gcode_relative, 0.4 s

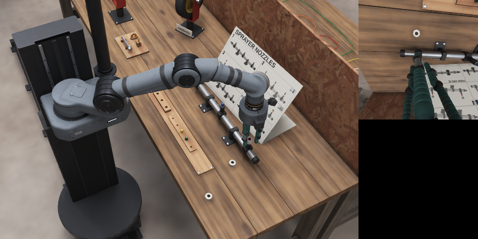R 417 555 119, 3 5 -100, -70 -72 -5, 36. Base. Camera 1163 -137 1426, -56 29 -77, 46 89 0

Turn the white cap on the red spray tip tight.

G91 G1 X-0.2 Y0.4 Z0.1 A-1.8 B-1.4 C44.5 S36.1
